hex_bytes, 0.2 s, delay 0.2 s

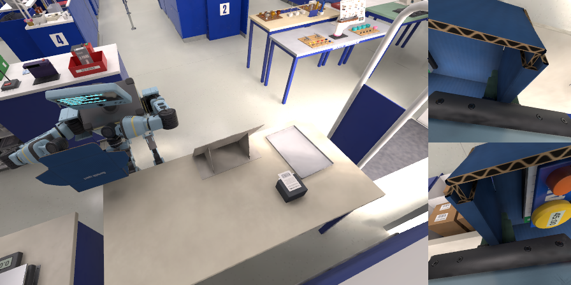R -790 912 541, 16 90 -41, 94 0 35, 9. L -551 910 633, 16 90 -42, 94 -1 34, 9. Base. Camera 1065, -4 76 65, 100 5 0

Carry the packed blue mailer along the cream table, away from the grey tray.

75796492A800800800FFF75E95B92A800800800F0A800800800
